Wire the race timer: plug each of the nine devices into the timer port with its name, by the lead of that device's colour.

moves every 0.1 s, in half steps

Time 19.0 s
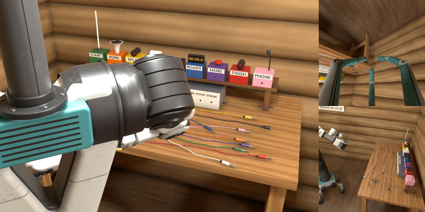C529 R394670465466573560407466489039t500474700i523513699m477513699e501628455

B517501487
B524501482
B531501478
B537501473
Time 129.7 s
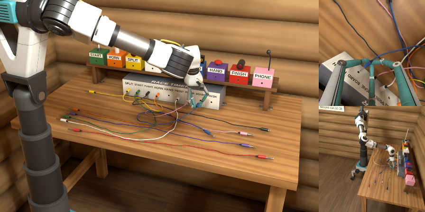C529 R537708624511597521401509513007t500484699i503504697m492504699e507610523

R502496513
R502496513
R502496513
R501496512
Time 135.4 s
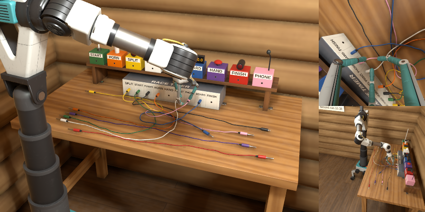C529 R521698624510592537402515489040t500474699i523513699m478513700e509605509

R369494495494466499500
R369496496494466499500
R370496497494466499500
R370496497496466500500
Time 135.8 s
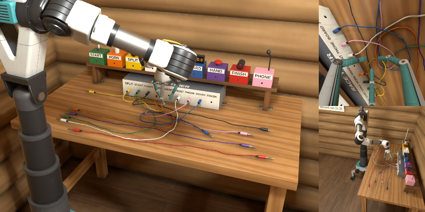C529 R497698623503594535406515469040t500474699i523513699m478513700e508606510

R370496497496464498500
R370496497496464498500
R370496497495466497500
R370496497494466499500
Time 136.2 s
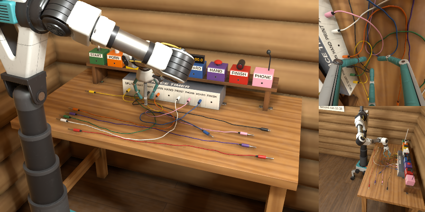C529 R474698623497595533415515449040t500474699i523513699m478513700e507611514

R370496497494466499500
R370496497496466500500
R370496497496466498500
R370496497495466497500
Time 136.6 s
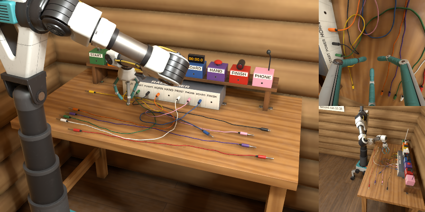C529 R452697622492595529428514432040t500474699i523513699m478513700e503617522

R372496498495466497500
R370496497494466499500
R370496497496466500500
R369496499496466500500
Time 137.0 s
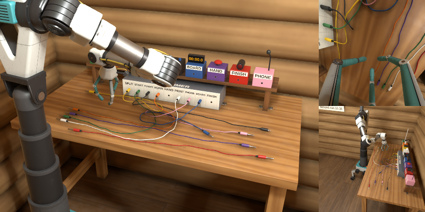C529 R429697622487596523444512418040t500474699i523513699m478513700e498624534

R369498499495466497500
R369500499495466497500
R372506498495466497500
R375514497496466498500
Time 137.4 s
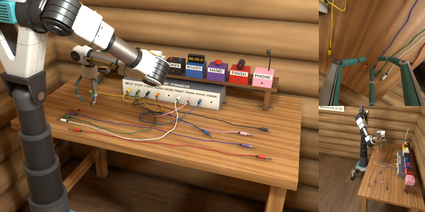C529 R406698621484597517462510408040t500474699i523513699m478513700e488630549

R391528497496468498500
R408540499496474500500
R435548500497480501500
R455546499498488499500
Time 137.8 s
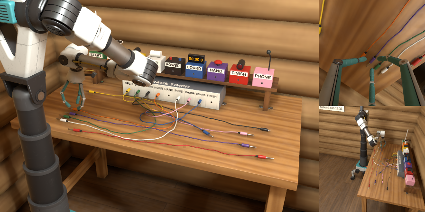C529 R391705621482598512477508403040t500474699i523513699m478513700e478635559

R477530497500494500500
R488512498
hold
hold
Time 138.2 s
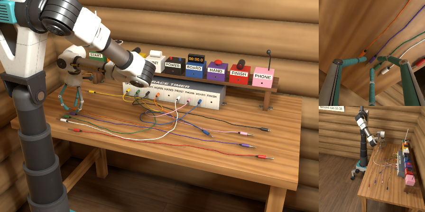C529 R389708621482598512479508403040t500474699i523513699m478513700e475636559

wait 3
R498500499
hold
hold
R499510497t500505500i496498500m504497500
R502520496500498500500
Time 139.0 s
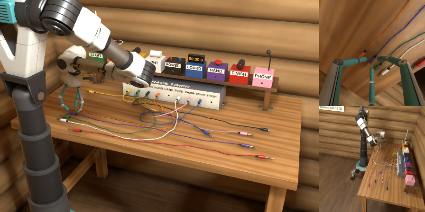C529 R389709621482598512479508403035t500477699i521512699m480512700e475636559

R502530496t500505500i496498500m504497500
R502532496t500501500i499500500m501499500
R501532498501498498500t500508498i489494497m511494497
R501528498t500501500i499499500m501500500
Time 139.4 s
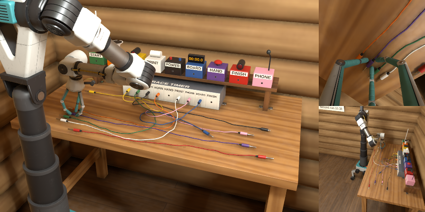C529 R390715620482598512480508402019t500483698i514508698m487507698e475638557

R498522499t500506499i493496498m507496498
R498518499t500497501i505502502m496502501
R496516498t500503501i502500503m502499501
R496514498t500502500i502500503m504498500
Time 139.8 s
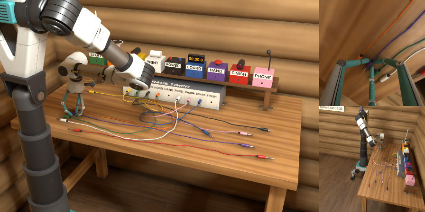C529 R390716621483598513480509402016t500484699i509507696m486508699e475638557

R496514498497500501500t500515495i487491496m520488492
Rt500526488i474483487m533481482
Rt500530486i471482484m533480481
Rt500530488i473481485m527479484
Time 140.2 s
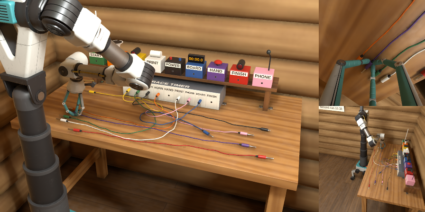C529 R390716621482598513480509402006t500487697i505505695m496506696e475638557

Rt500529489m526478485
Ri474480485m525478485
hold
Rm525477486
R497504494t500526490i478481487m520478488
R497488494t500524491i481482489m517480490
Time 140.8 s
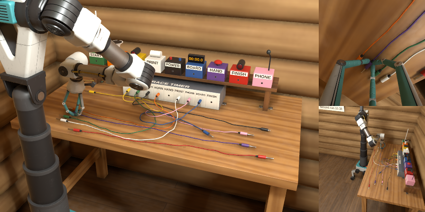C529 R390716621482598513480509402006t500486697i505505695m495506696e475638557

R498466495498506499500t500523492i483484491m515481491
R501440498500514500500t500522493i485485492m514482492
R514420499500524500500t500515496i494490497m505487497
R536408501500532500500t500515496i496491497m504488497
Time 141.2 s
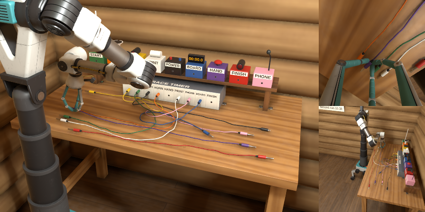C529 R391708620483598513473508404007t500484698i504504695m494504697e476637557

R563416501500538500500t500516495m504489497
R590438505500542500500t500518494i496491497m504489497
R608464505500544500500
R618482508500544500500i497491497m503489497
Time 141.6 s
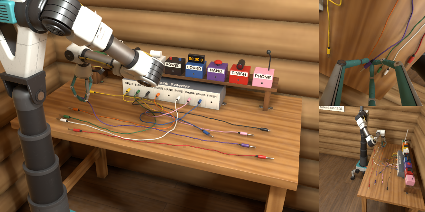C529 R405696621486598517450508414007t500484699i505504695m493504697e485632551

R621494507500544500500
R621498507501544498500m502489497
R621498507501544498500
R620498509501544498500
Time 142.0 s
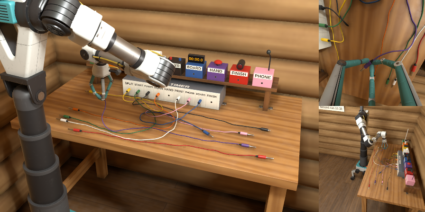C529 R427696623492598520429509430008t500484699i505504695m493504697e494627540

R621498510500544500500i498490498m502490498
R620498509500544500500t500518493
R622498508501544498500i498489497
R620498509501544498500
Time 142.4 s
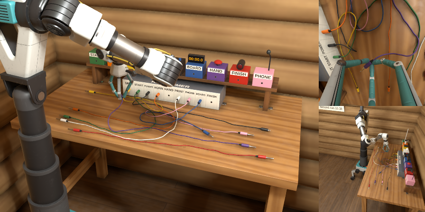C529 R450696625497598522413508452008t500485698i505504696m493505698e499622531

R621498507501544498500t500516495
R620498509503544499500
R621498510503544499500
R621502511501544498500t500518494
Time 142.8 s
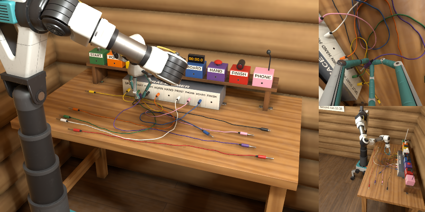C529 R472696626503597523403509477008t500484699i505504695m493504698e503618525

R616510520500544500500
R606524531500544500500
R588536539501540498500
R563546544501534498500
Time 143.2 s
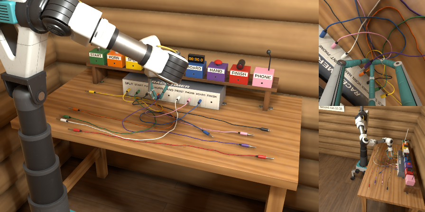C529 R492700631509597521400508503008t500484699i505504695m493504698e503618527

R540546544501524498500t500519493i497489496m503489497
R521540538501516498500t500518494i498489497m501490498
R509528525t500517494
R502514513
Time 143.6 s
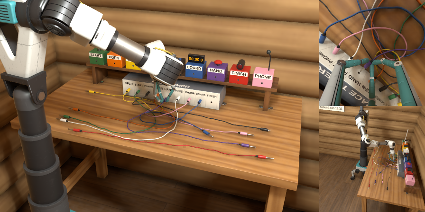C529 R498708638512597520402509515008t500484699i505504695m493504698e499622533

hold
hold
Rt500518494
hold
R497496501503500499500
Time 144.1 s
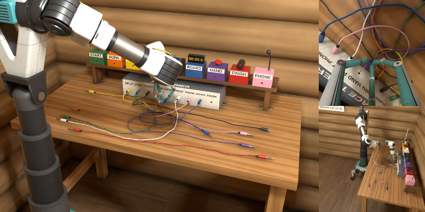C529 R499708638512597520402509515008t500484699i505504695m493504698e498623534

R497494505505502498500
R498494508
R501494512
R501496514
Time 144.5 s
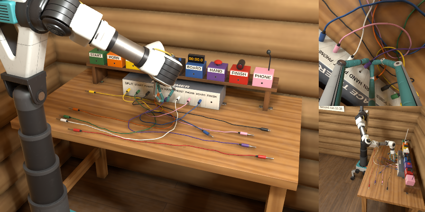C529 R499708640513597522402509516008t500484699i505504695m493504698e498623534

R501498514
R501498512
R501498507
hold
